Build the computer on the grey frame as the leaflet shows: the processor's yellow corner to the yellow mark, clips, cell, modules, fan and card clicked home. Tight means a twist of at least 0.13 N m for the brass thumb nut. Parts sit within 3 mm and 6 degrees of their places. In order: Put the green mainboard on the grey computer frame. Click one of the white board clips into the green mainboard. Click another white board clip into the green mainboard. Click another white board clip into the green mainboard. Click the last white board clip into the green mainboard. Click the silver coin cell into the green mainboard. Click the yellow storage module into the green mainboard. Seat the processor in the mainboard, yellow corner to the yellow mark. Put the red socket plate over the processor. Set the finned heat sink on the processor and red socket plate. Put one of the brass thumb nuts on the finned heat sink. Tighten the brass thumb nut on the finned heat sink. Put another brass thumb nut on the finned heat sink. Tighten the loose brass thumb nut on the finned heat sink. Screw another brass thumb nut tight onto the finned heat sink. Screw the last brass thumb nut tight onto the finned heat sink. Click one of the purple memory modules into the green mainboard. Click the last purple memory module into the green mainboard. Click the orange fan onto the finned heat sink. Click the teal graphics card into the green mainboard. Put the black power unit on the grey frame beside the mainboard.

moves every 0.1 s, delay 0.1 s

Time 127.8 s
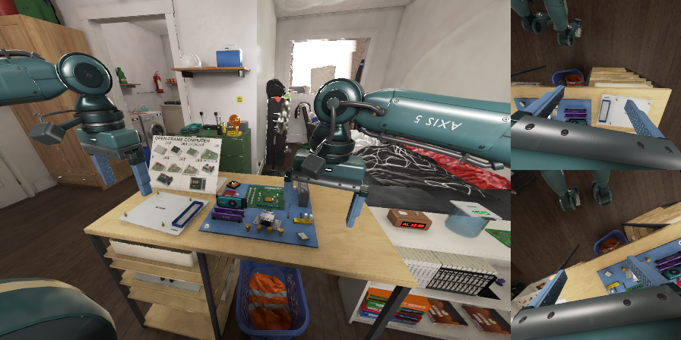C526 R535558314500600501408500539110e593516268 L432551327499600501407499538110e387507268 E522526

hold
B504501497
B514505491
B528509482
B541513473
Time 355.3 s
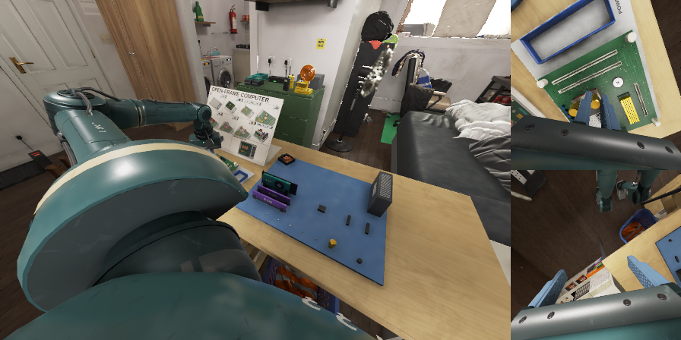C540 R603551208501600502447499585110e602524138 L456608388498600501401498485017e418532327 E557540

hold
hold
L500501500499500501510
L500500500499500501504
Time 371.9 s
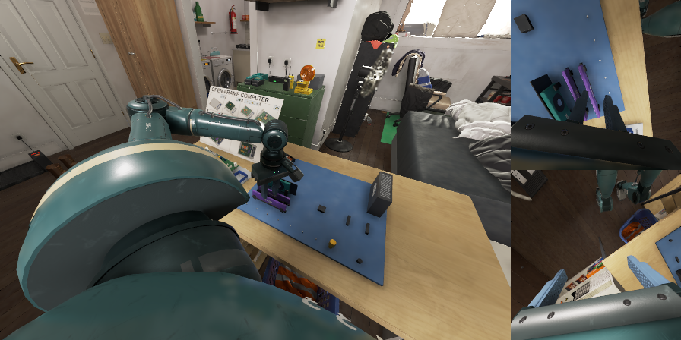C540 R603551208501600501447499585110e602524138 L517604338499600501411499455029e443541346 E557540

L544503465500498499500e556514514
L544503465500498500500e558515510
L544504465500498500500e559514505
L543504466500498499500
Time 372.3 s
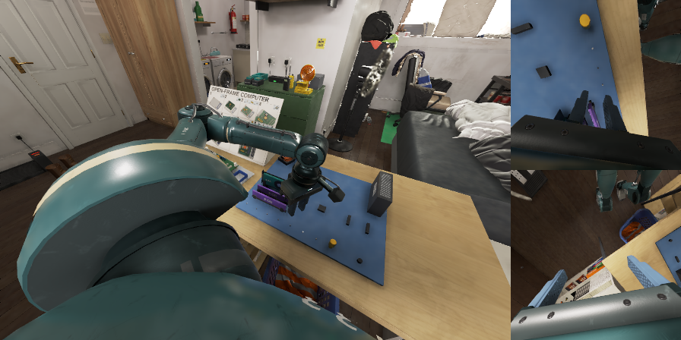C540 R603551208501600502447499585110e602524138 L536605322500600501412500452029e468548352 E557540

L539503469500498499500
L532502473500498499500
L523502481
L514501489
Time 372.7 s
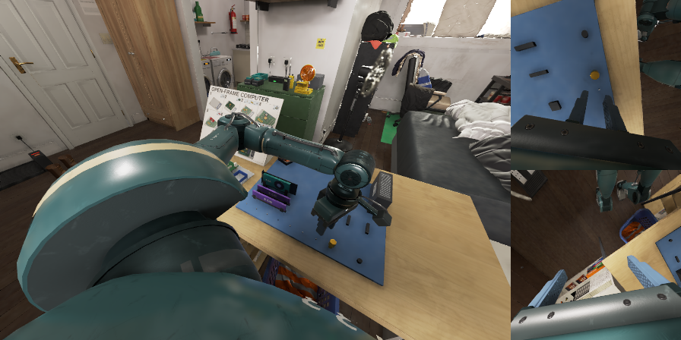C540 R603551208501600501447499585110e602524138 L554607307500600500414501449029e493554350 E557540

L506501495
L502500499
hold
hold
hold
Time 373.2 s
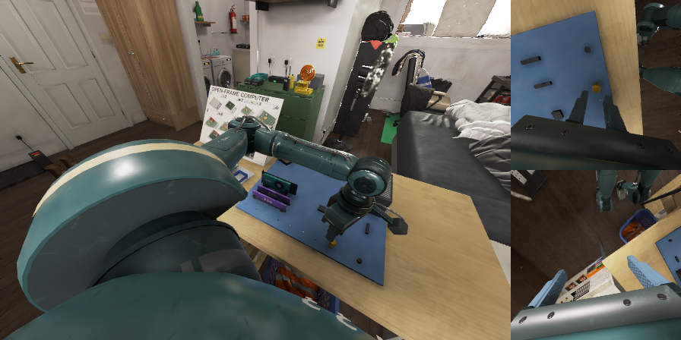C540 R603551208501600502447499585110e602524138 L557607305501600500414501449029e495554349 E557540

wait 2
L500501500
L500503500
L500513500500499500500
L500522500
L500522500
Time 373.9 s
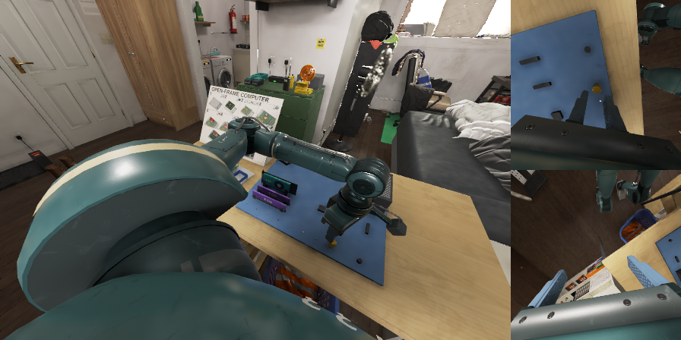C540 R603551208501600502447499585110e602524138 L557609305501600500414501449029e495555349 E557540

L500516500
L500509500
hold
hold
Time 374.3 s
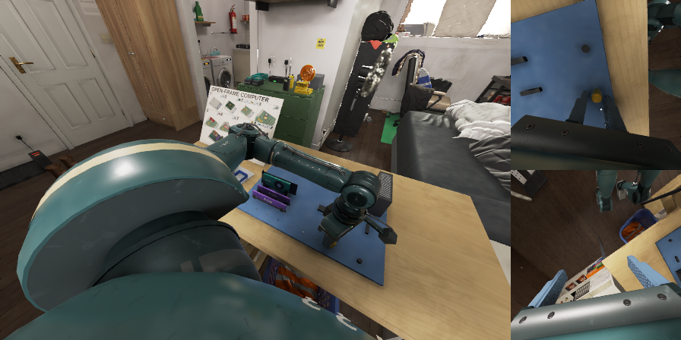C540 R603551208501600502447499585110e602524138 L557617305501600500414501449029e495559348 E557540

L500499500500500500472
hold
hold
hold
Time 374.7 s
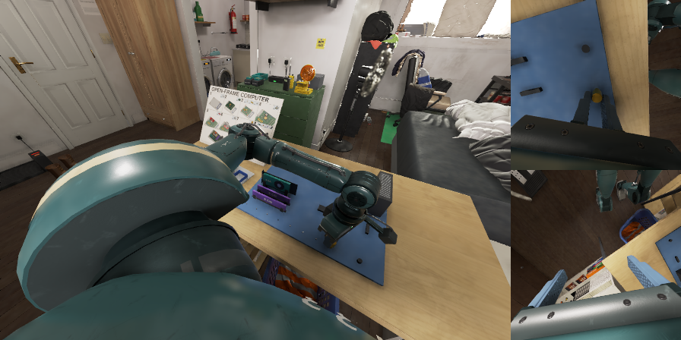C540 R603551208501600502447499585110e602524138 L557616305501600500414501449017e495558348 E557540

hold
hold
L500494500
L498488501
L491480508500498500500
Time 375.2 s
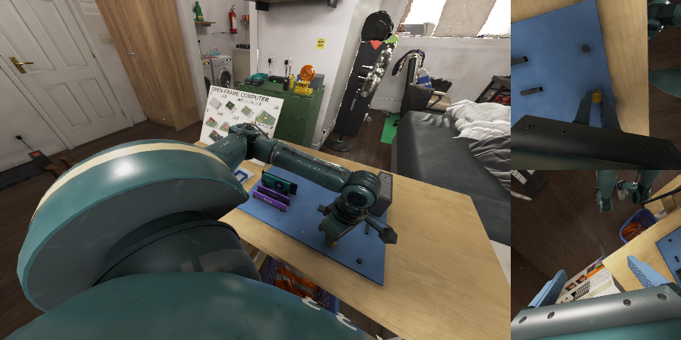C540 R603551208501600502447499585110e602524138 L557616305501600500414501449017e495558348 E557540

L481476517500495500500
L470480528500492500500e459482510
L463486534499491500500
L460489537499490501500
